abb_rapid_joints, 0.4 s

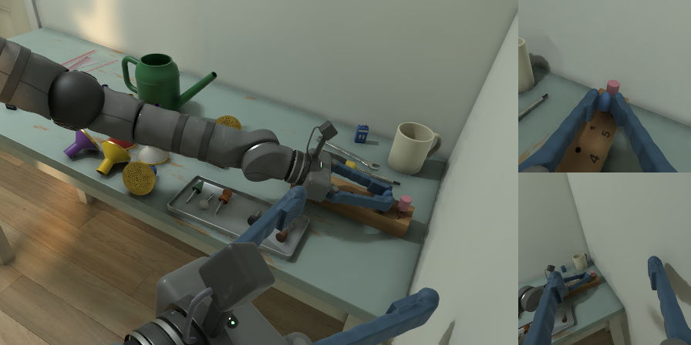R joints 15 76 -27 137 6 -38 -91, 555 -266 1096, 94 33 -11, 33 -94 -4, 124. L joints 51 3 -51 41 -151 5 6, 844 -16 860, 86 -45 -24, -48 -88 -3, 18. Camera 380 -441 1359, 33 71 -63, 93 -37 7
T_ROB_R: MoveAbsJ [14.6,75.9,-27.5,137.0,5.8,-38.5,-90.8], vmax, fine, tool0;
T_ROB_R: g_MoveTo 124.0;
T_ROB_L: MoveAbsJ [51.0,2.9,-51.1,41.2,-151.1,5.2,6.2], vmax, fine, tool0;
T_ROB_L: g_MoveTo 17.7;

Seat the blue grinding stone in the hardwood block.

T_ROB_L: MoveAbsJ [50.9,3.0,-51.0,41.3,-151.0,5.1,6.1], vmax, fine, tool0;
T_ROB_L: g_MoveTo 32.7;
